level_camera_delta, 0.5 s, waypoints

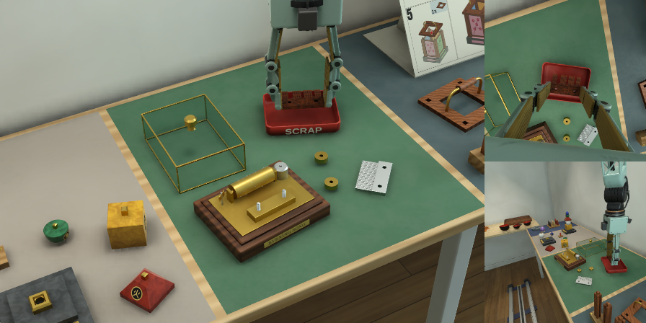R 83 796 1105, 0 100 0, 100 0 3, 79. Camera 862, -2 66 75, 100 4 0

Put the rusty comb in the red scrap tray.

R498521498500500500491
